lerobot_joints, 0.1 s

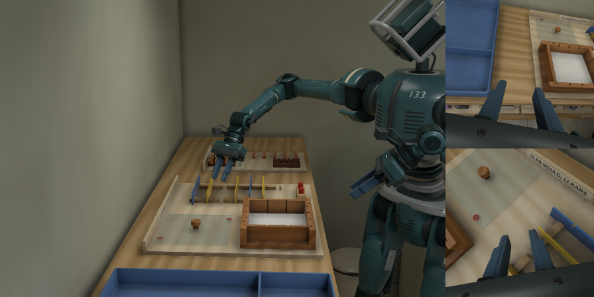R joints 87 85 -103 104 -95 38 2, 492 -417 111, 56 19 -80, 32 -95 0, 28. L joints 43 58 -30 119 -101 66 -3, 489 185 240, 50 -57 -65, -75 -66 0, 40. Torso joints 490. Base. Camera 1451 1065 702, -53 -80 -27, -83 55 -2
{"right_j1.pos": 86.7, "right_j2.pos": 85.1, "right_j3.pos": -102.7, "right_j4.pos": 104.3, "right_j5.pos": -95.2, "right_j6.pos": 38.0, "right_j7.pos": 1.6, "right_grip.pos": 26, "left_j1.pos": 42.7, "left_j2.pos": 58.1, "left_j3.pos": -30.4, "left_j4.pos": 119.4, "left_j5.pos": -100.9, "left_j6.pos": 65.5, "left_j7.pos": -2.5, "left_grip.pos": 37, "t1.pos": 490.4, "forward.pos": 0.0, "left.pos": 0.0, "turn_left.pos": 0.0}

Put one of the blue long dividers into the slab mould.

{"right_j1.pos": 85.2, "right_j2.pos": 83.4, "right_j3.pos": -101.3, "right_j4.pos": 93.1, "right_j5.pos": -74.4, "right_j6.pos": 40.0, "right_j7.pos": -28.0, "right_grip.pos": 26, "left_j1.pos": 42.8, "left_j2.pos": 58.1, "left_j3.pos": -30.4, "left_j4.pos": 119.4, "left_j5.pos": -100.9, "left_j6.pos": 65.6, "left_j7.pos": -2.6, "left_grip.pos": 37, "t1.pos": 490.4, "forward.pos": 0.0, "left.pos": 0.1, "turn_left.pos": 0.0}
